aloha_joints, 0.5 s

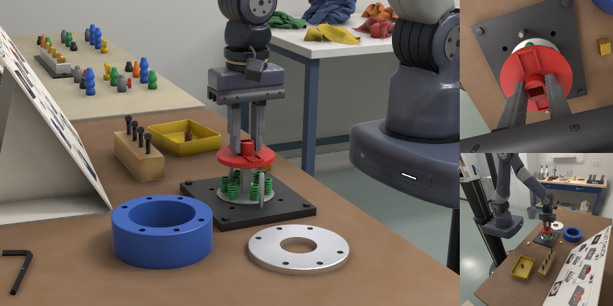R joints 0 29 101 0 50 -82, 450 2 961, 0 0 -100, 99 -13 0, 25. Torso joints 538. Base. Camera 1043 947 1329, -48 -81 -33, -86 51 0
[-0.003, 0.513, 1.763, 0.001, 0.866, -1.439, 0.23, 0.538, 0.000, 0.000, 0.000]

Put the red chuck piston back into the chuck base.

[-0.003, 0.531, 1.770, 0.000, 0.840, -1.439, 0.00, 0.538, 0.000, 0.000, 0.000]
